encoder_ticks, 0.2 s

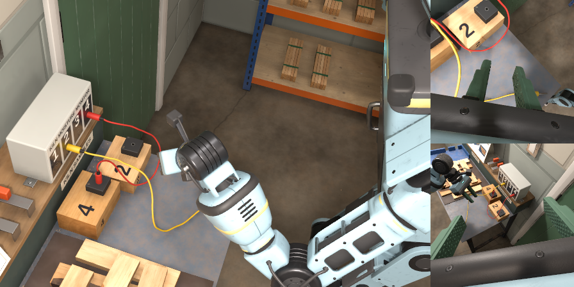R joints 106 49 -31 123 -86 87 8, 393 -160 565, 60 63 -50, 80 -49 34, 110. L joints 46 18 -12 110 51 -101 -25, 510 155 179, 32 -52 -79, -86 -51 -1, 32. Torso joints 484. Base. Camera 379 927 1132, 5 -66 -75, -98 -19 11
3256,2600,1696,3453,1065,3040,2142,110,2574,2249,1910,3298,2631,899,1763,32,484,0,0,2048

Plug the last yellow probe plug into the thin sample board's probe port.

3255,2601,1696,3453,1065,3040,2141,110,2571,2330,1853,3298,2795,913,1650,32,484,0,0,2048
